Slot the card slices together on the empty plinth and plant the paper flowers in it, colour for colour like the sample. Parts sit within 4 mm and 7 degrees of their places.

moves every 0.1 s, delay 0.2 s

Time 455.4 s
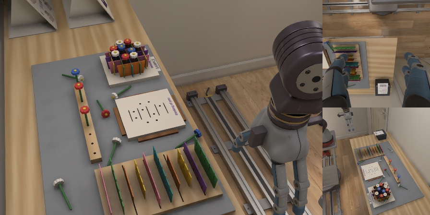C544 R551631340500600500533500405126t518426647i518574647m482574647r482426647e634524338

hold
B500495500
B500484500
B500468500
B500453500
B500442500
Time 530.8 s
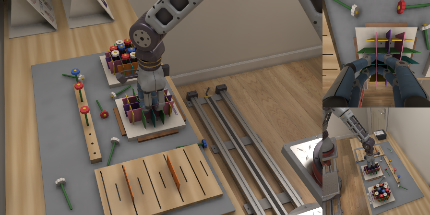C544 R496677432499600501466499594000t518493647i518508647m482508647r482492646e557548404

Rt500497500i500503500m500503500r500497500
Rt500494500i500506500m500507500r500494500
Ri500505500m500506500
Ri500503500m500504500r500497500
Rm500501500
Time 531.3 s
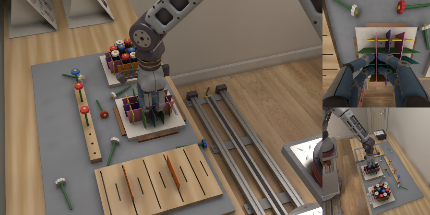C544 R496677432499600501466499594008t518488646i518512646m482512647r482488646e557548404

hold
hold
R501490497
R503480492501497500500t500499500i500501500m500502500r500499500
R506479479501484500500
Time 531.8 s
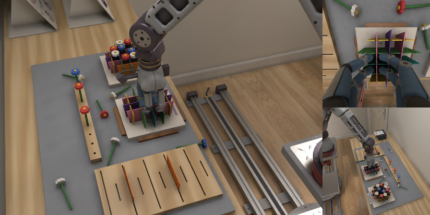C544 R496677432499600501466499594012t518486646i518514646m482513646r482486646e557548404

R510487466500468500500
R513494453499457499500
R516498447500453499500
R516501443500452499500
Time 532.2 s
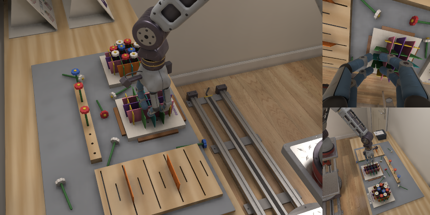C544 R499670422499600501440498580013t518485646i518515646m482515646r482485646e563543399

R517501443500452499500
R517502444499451499500
R517502445499452499500
R514505453499457499500
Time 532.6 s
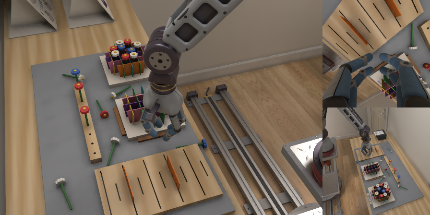C544 R506671399499600502403499526013t518485646i518515646m482515646r482485646e567538388

R511508463499465499500
R506512478499479500500
R503513488
R501510496
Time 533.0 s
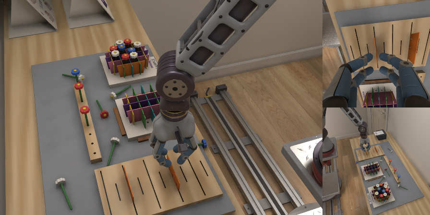C544 R512673381500600501404500471013t518485646i518515646m482515646r482485646e570536380

hold
R500500500
hold
R500500500
hold
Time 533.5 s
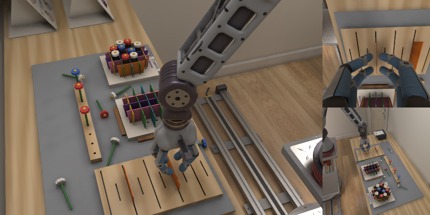C544 R512676380499600500405499468013t518485646i518515646m482515646r482485646e568537378

hold
R499506500
R499512500t500501500i500499500m500499500r500501500
R499515500t500504500i500496500m500496500r500504500
R500512500
R500507500t500504500i500496500m500496500r500504500
Rt500504500i500496500m500496500r500504500
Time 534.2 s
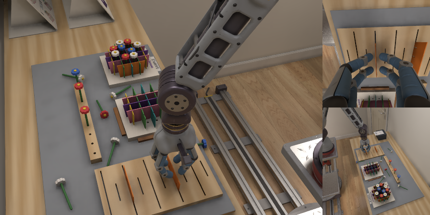C544 R512680380499600500405500468011t518487646i518514646m482514646r482486646e564539378

Rt500504500i500496500m500496500r500504500
Rt500504500i500496500m500496500r500504500
Rt500504500i500496500m500495500r500504500
Rt500501500i500499500m500497500r500502500
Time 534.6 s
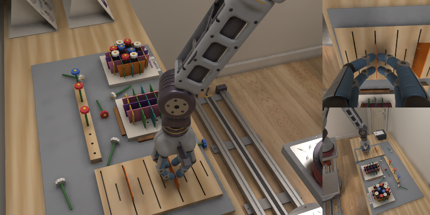C544 R512682380499600500405499468001t518492646i518509646m482510646r482491646e563539379

Rt500504498i500493497m500494497r500506497
Rt500508495i500487493m500488493r500512494
Rt500512494i500483492m500484492r500516492
Ri500485492
Rt500510495m500486493r500514493
